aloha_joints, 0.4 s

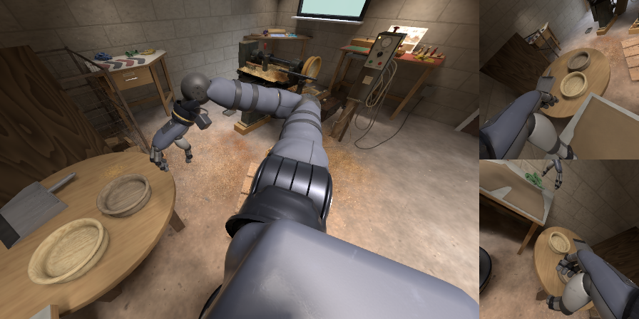R joints -2 84 18 129 102 -70 -11, 387 -294 1023, 0 0 -100, 65 76 0, 50, tips 15 14 124, 21 79 125, 4 79 125, -12 80 122, -28 82 109. L joints 53 62 -31 105 87 -82 -11, 519 296 1023, 0 0 -100, -71 71 0, 96, tips 15 12 123, 21 -106 124, 4 -106 125, -13 -107 122, -28 -104 102. Torso joints 660. Base. Head -66 46. Camera 82 -74 1373, 29 -64 -72, -91 -41 0
[0.931, 1.075, -0.547, 1.837, 1.518, -1.433, -0.201, 1.00, 0.015, 0.012, 0.123, 0.021, -0.106, 0.124, 0.004, -0.106, 0.125, -0.013, -0.107, 0.122, -0.028, -0.104, 0.102, -0.034, 1.464, 0.309, 2.256, 1.781, -1.218, -0.191, 0.52, 0.015, 0.014, 0.124, 0.021, 0.079, 0.125, 0.004, 0.079, 0.125, -0.012, 0.080, 0.122, -0.028, 0.082, 0.109, 0.660, 0.000, 0.000, 0.000, -1.149, 0.800]

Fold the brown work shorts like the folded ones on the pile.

[0.928, 1.080, -0.544, 1.839, 1.521, -1.431, -0.202, 1.00, 0.015, 0.012, 0.123, 0.021, -0.106, 0.124, 0.004, -0.106, 0.125, -0.013, -0.107, 0.122, -0.028, -0.104, 0.102, -0.033, 1.467, 0.308, 2.257, 1.782, -1.216, -0.189, 0.52, 0.015, 0.014, 0.124, 0.021, 0.079, 0.126, 0.004, 0.079, 0.125, -0.012, 0.080, 0.122, -0.028, 0.082, 0.109, 0.660, 0.013, 0.001, 0.098, -1.149, 0.800]
